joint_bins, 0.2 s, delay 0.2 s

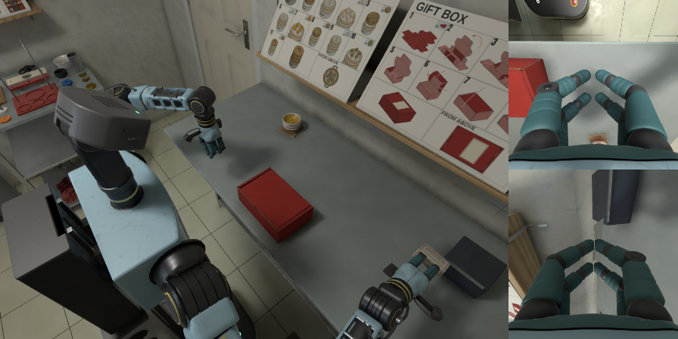R joints -14 58 13 108 41 -27 -160, 576 -454 948, 94 -1 -33, -33 0 -94, 0, tips 18 -5 131, 19 8 131, -19 6 131, -19 -6 130. L joints 80 72 -73 129 92 -97 -33, 370 253 950, 0 0 -100, -1 100 0, 5, tips 19 10 131, 19 -11 131, -19 -10 131, -19 11 131. Torso joints 655. Base. Camera 68 -475 1703, 36 56 -75, 80 -60 -6

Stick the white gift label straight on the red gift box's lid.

128 128 128 128 128 128 128 0 128 128 128 128 128 128 128 128 128 128 128 128 128 128 128 128 128 128 128 12 128 128 128 128 128 128 128 128 128 128 128 128 128 128 128 128
